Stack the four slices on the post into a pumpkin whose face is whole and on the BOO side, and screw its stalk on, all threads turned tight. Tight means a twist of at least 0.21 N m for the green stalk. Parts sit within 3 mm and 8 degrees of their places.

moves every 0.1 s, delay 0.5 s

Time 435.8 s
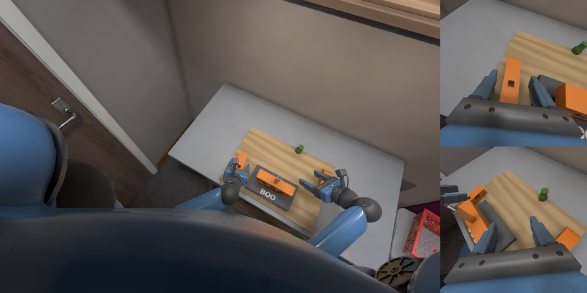C563 R588690310464566566589502546067e544651226 L520704331527561574594500465067e434650254

R526507504500516500500 L500520504500500500460
R526508503499517500500 L500517502500500500460
R526508502499517499500 L501511500500500500460
R526509501500516499500 L500505499
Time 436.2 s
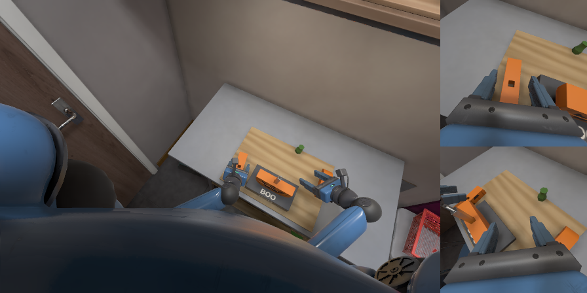C563 R590690311467566567591502542067e544651226 L520706332527561574594500465067e435650254

R525510500500516500500
R524509499500517499500 L500500500500500500460
R524509498500516499500 L500500500500500500460
R523510497500516499500 L500500500500501500490
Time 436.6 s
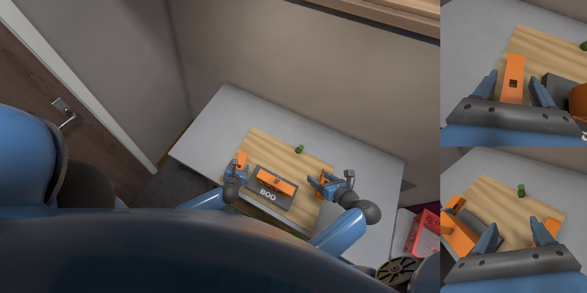C563 R601693312484567573598502519067e543651226 L521714334527561574594500465067e438650255

R524510496500517499500 L500500500500500500490
R523510495500517499500 L500500500500500500490
R523509494501516499500 L500498500
R521509494501514499500 L500488500
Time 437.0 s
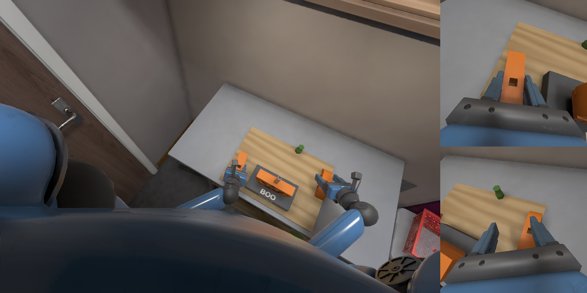C563 R613697312504567574600501494067e543651226 L521715334527561574594500465043e439651255

R518508495500513499500 L500478500
R510505497500508500500 L500475500
L500477500
L500486500
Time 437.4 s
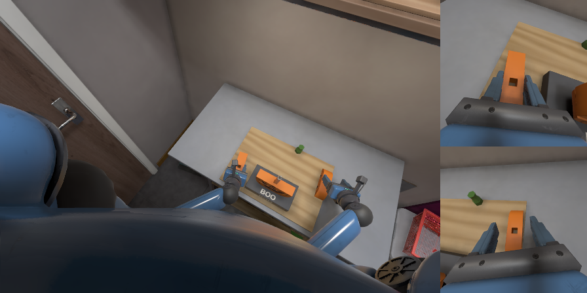C563 R623702311523567571595500469067e543651226 L521715334528561574594500465043e439651255

hold
L500499500
hold
hold
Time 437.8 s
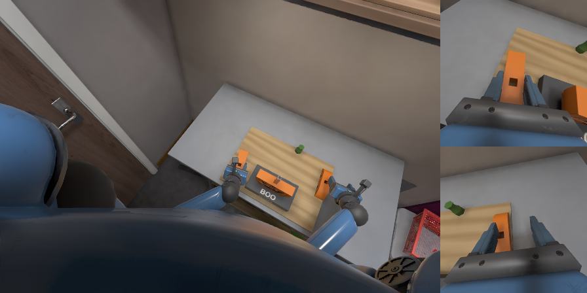C563 R631705309536566566588500452067e544651226 L521707334528562574594500465043e436650254

hold
hold
hold
hold
L504499499505505497500
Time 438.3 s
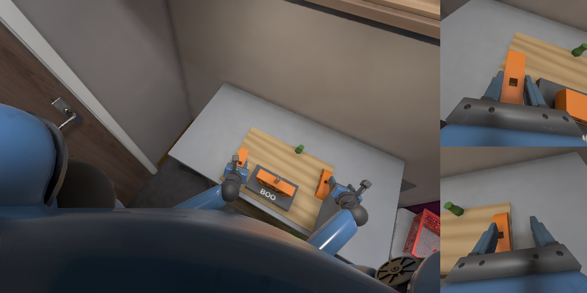C563 R631705308536566566588500452067e544651226 L521704334528561574594500465043e436650254

L507498498510511494500
R500499499 L506497498512513493500
L506496498511513493500
L507495497510514494500
L507494497510515495500
L508491497509515495500
L510488496508516495500
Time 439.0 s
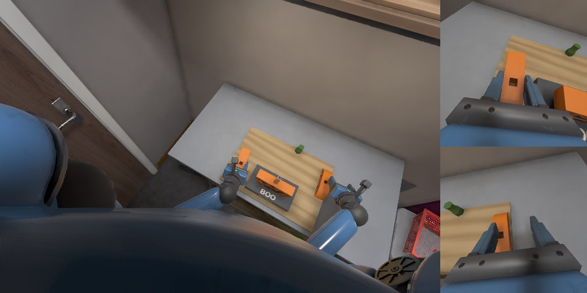C563 R631705308536566566588500452067e544651226 L522704333536554576590499457043e433650252

L510485496507517496500
L510482496506517498500
L511479497505517499500
L512479497503518501500
